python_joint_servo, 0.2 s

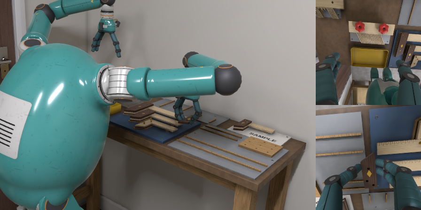R joints 89 91 -61 127 99 -86 -29, 395 -284 57, -1 1 -100, 4 100 1, 29, tips 0 -23 145, 12 23 146, -12 24 146. L joints 122 74 -66 106 -65 106 -25, 439 198 237, 0 0 -100, 0 -100 0, 126, tips 0 75 145, 12 -74 147, -12 -74 147. Torso joints 418. Base. Camera -854 -1062 640, 76 56 -34, 61 -79 5
right.servo_j([1.547, 1.596, -1.061, 2.222, 1.727, -1.495, -0.510])
right.gripper.move(0.029)
right.move_thumb(0.000, -0.023, 0.145)
right.move_index(0.012, 0.023, 0.146)
right.move_middle(-0.012, 0.024, 0.146)
left.servo_j([2.131, 1.290, -1.146, 1.857, -1.137, 1.846, -0.438])
left.gripper.move(0.126)
left.move_thumb(0.000, 0.075, 0.145)
left.move_index(0.012, -0.074, 0.147)
left.move_middle(-0.012, -0.074, 0.147)
torso.move(0.418)
base.move(0.000, 0.000, 0.000)

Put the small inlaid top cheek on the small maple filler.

right.servo_j([1.577, 1.514, -1.048, 2.308, 1.725, -1.519, -0.340])
right.gripper.move(0.015)
right.move_thumb(0.000, -0.013, 0.141)
right.move_index(0.012, 0.016, 0.144)
right.move_middle(-0.012, 0.014, 0.143)
